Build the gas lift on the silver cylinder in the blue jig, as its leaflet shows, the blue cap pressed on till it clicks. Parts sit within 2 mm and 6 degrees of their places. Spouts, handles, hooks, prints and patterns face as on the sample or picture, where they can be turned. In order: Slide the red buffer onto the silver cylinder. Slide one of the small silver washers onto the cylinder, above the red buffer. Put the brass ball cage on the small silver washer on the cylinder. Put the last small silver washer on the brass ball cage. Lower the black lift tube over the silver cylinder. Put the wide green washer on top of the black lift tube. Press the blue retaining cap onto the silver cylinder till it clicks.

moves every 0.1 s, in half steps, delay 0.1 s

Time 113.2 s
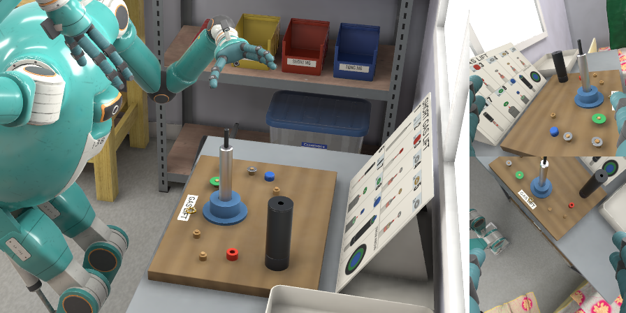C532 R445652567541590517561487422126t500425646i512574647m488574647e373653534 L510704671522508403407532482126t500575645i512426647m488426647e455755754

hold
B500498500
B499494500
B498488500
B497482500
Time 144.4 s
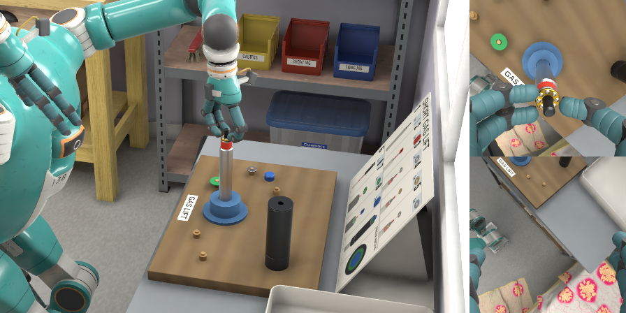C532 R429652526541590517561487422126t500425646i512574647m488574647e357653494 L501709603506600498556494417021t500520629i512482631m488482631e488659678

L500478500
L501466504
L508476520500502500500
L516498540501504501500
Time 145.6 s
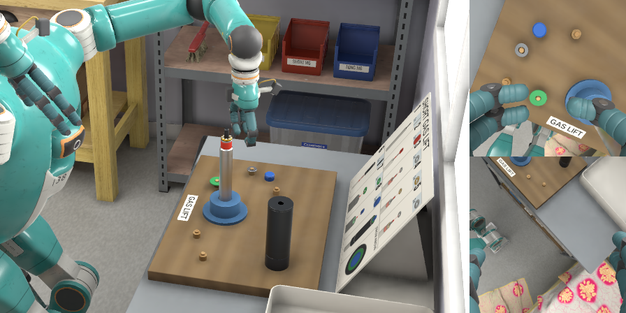C532 R429652526541590517561487422126t500425646i512574647m488574647e357653494 L513729634502600499520499402034t500526629i512475631m488475631e486672704

L521572552501522501500e492530532
L517572541501516501500e494532525
L512558527e497526514
L507542513e498516507
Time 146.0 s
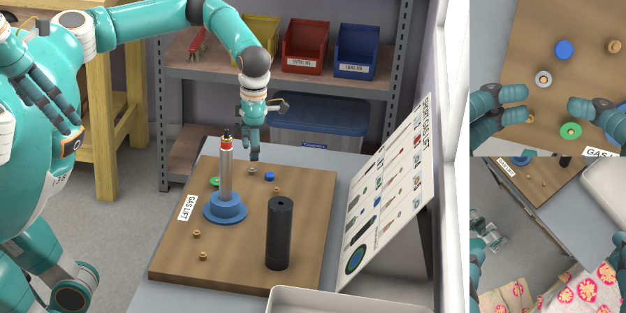C532 R429652526541590517561487422126t500425646i512574647m488574647e357653494 L517744643500600500507500400034t500526629i512475631m488475631e485678710

L501522504
hold
hold
hold
L500514497t500498500i500501500m500501500
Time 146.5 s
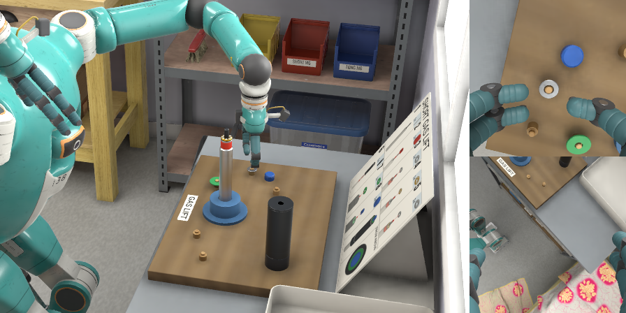C532 R429652526541590517561487422126t500425646i512574647m488574647e357653494 L517747644500600500508500400034t500526629i512475631m488475631e484679710

L500530497t500495499i500503499m500503499
L500534497t500498499i500501499m500501499
L500526497t500496499i500503499m500503499
L500516500t500494498i500505498m500505498
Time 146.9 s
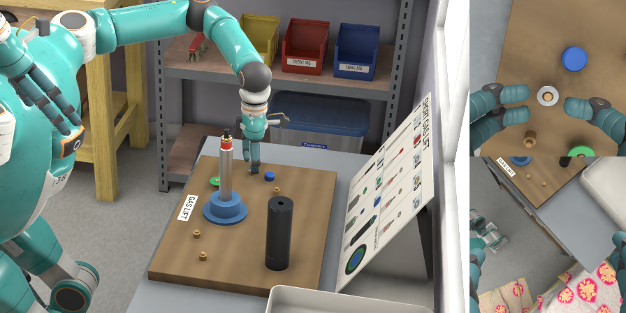C532 R429652526541590517561487422126t500425646i512574647m488574647e357653494 L517753643500600500508500400029t500523629i512477630m488477630e485682709

Lt500494498i500505498m500505498
L500500500t500503501i500499501m500499501
hold
Lt500500502i500502502m500502502
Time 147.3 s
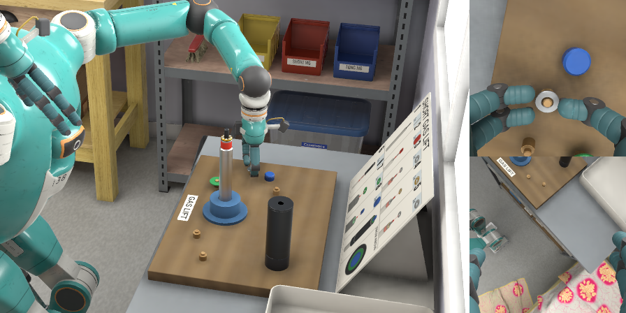C532 R429652526541590517561487422126t500425646i512574647m488574647e357653494 L517754643500600500508500400023t500520628i512479629m488480629e485683709

Lt500493501i500508501m500507501
Lt500498500i500502500m500501500
Lt500498500i500502500m500503500
Lt500498500i500505500m500505500
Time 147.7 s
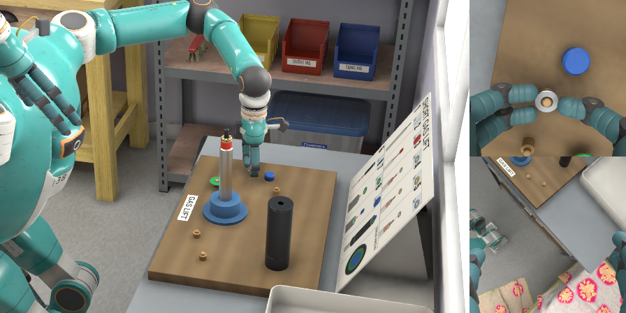C532 R429652526541590517561487422126t500425646i512574647m488574647e357653494 L517754643500600500508500400018t500518629i512483631m488482631e485683709

Li500505500m500505500
Lt500499500i500505500m500502500
Lt500499499i500501499m500501499
Lt500497498i500502498m500502498
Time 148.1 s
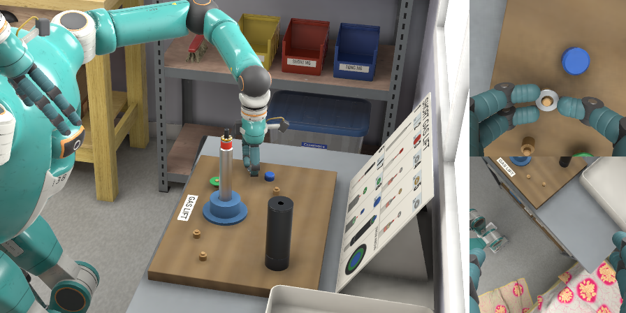C532 R429652526541590517561487422126t500425646i512574647m488574647e357653494 L517754643500600500508500400015t500517630i512486632m488485631e485683709

Li500501498
Lt500496498i500503498m500504498
hold
Li500503499
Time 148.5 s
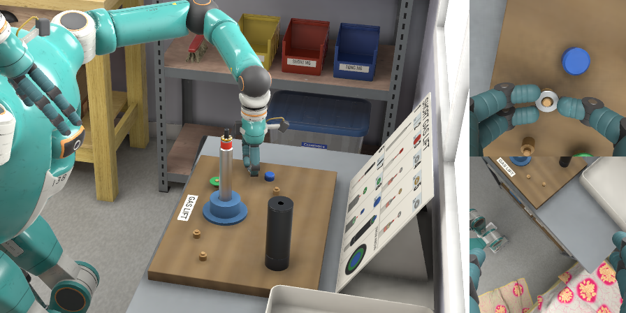C532 R429652526541590517561487422126t500425646i512574647m488574647e357653494 L517754643500600500508500400015t500517630i512485631m488485631e485683709

L500498500
L500496500
L500490500
L500484500
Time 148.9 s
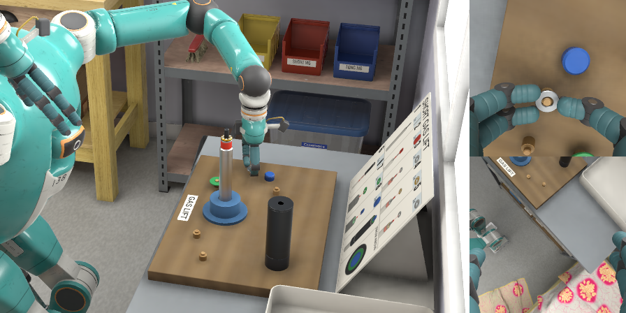C532 R429652526541590517561487422126t500425646i512574647m488574647e357653494 L517754643500600500508500400015t500517630i512485631m488485631e485682709

L500470500
L500454500500502500500
L500428500500504500500
L499406499500508500500
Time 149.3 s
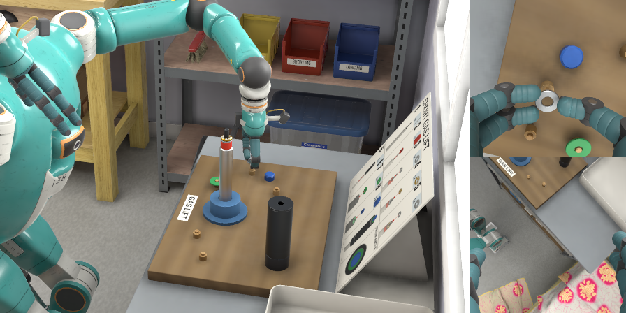C532 R429652526541590517561487422126t500425646i512574647m488574647e357653494 L517745643500600500507500400015t500517630i512485631m488485631e484678710

L494398494500510500500
L492396486500512500500
L487398474501512501500e501452475
L481404463501514501500e502448465
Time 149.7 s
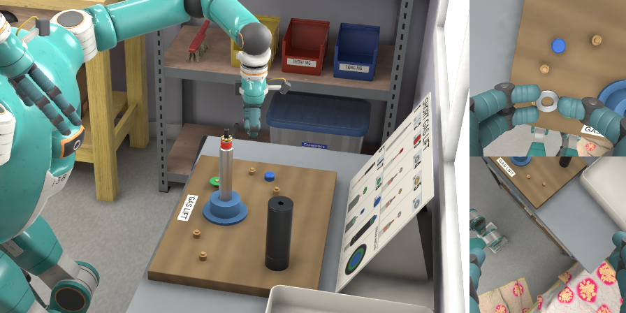C532 R429652526541590517561487422126t500425646i512574647m488574647e357653494 L516723641501600499499499400015t500517630i512485631m488485631e484668707

L477416450501512499500e507460455
L472430438500512500500e508468448
L467444427500512500500
L464458421500512500500
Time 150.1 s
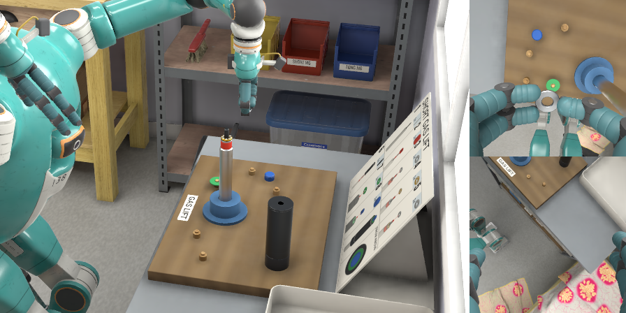C532 R429652526541590517561487422126t500425646i512574647m488574647e357653494 L510705629501600500489500401015t500517630i512485631m488485631e486660696

L461472418501510501500
L463482420500510500500
L469492436
L479498457
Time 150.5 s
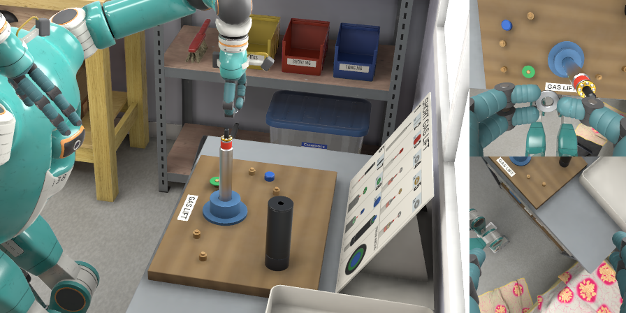C532 R429652526541590517561487422126t500425646i512574647m488574647e357653494 L502699611501600500481500402015t500517630i512485631m488485631e487657681

L491500479
hold
hold
hold
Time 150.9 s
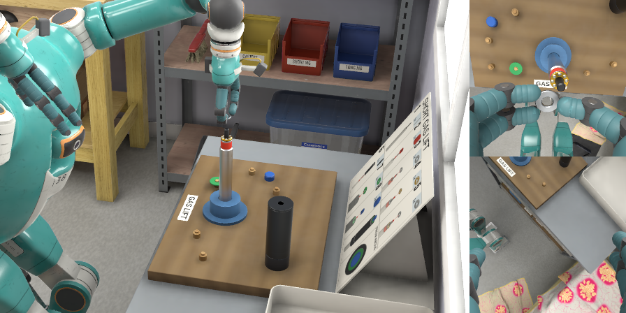C532 R429652526541590517561487422126t500425646i512574647m488574647e357653494 L501699607501600500481500402015t500517630i512485631m488485631e487657679

hold
L502506487497502503500
L504512475496502504500
L503516480494500503500
L502518490
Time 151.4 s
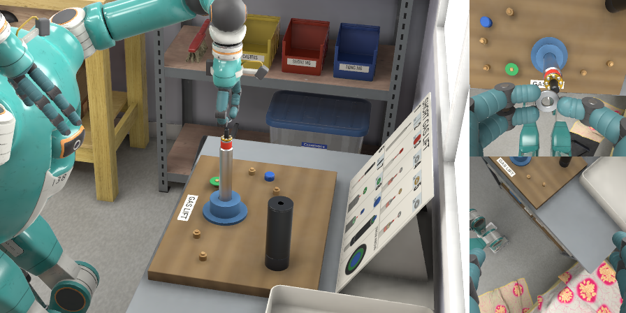C532 R429652526541590517561487422126t500425646i512574647m488574647e357653494 L501701604499600498480498402015t500517630i512485631m488485631e488658677

L500518497
L500520500
L500524500
L500528500
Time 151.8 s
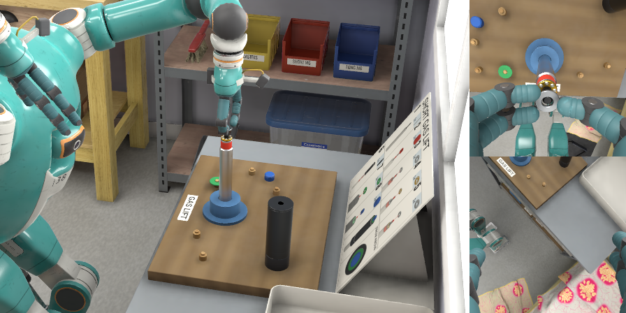C532 R429652526541590517561487422126t500425646i512574647m488574647e357653494 L501705603499600497481496402015t500517630i512485631m488485631e489661677

L500518500
hold
hold
Lm500503499
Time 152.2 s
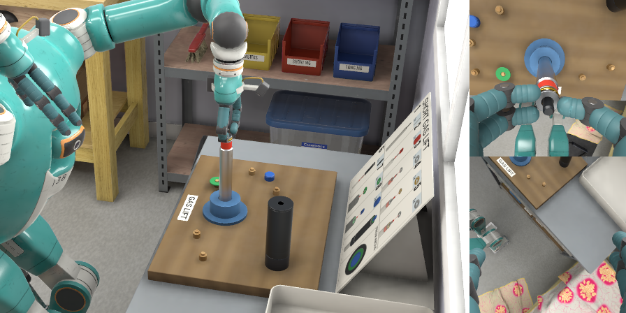C532 R429652526541590517561487422126t500425646i512574647m488574647e357653494 L501708603499600497481496402015t500517630i512485631m488485631e489662677

L500500500t500502505i500498503m500497505
Lt500521516i500477516m500478516
Lt500542518i500454518m500460517
L500506500501500501500t500548510i500443513m500452510
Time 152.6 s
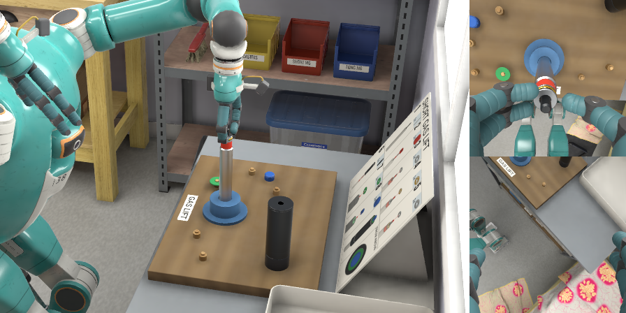C532 R429652526541590517561487422126t500425646i512574647m488574647e357653494 L501707603499600497481496402054t500537645i512468646m488464646e489662677

Lt500537500m500466501
Lm500483498
Lt500508498i500494498m500490498
Lt500503499
